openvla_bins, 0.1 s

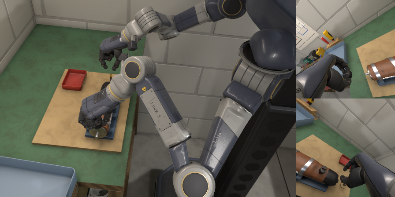R -141 -118 1035, -13 70 70, -98 -20 1, 6, tips 15 32 125, 16 62 125, 6 44 75, -10 40 66, -21 39 59. L -151 71 833, -8 71 70, 98 -6 17, 21, tips 15 -28 124, 24 -64 125, 5 -63 125, -10 -43 56, -22 -42 51. Base. Camera 1685, 8 -71 -70

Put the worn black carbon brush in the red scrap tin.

126 142 122 128 128 128 16 128 128 128 128 128 128 128 128 128 128 128 128 128 128 128 128 138 117 126 130 131 17 128 130 129 128 127 128 128 126 128 128 128 128 128 128 128 128 128 128
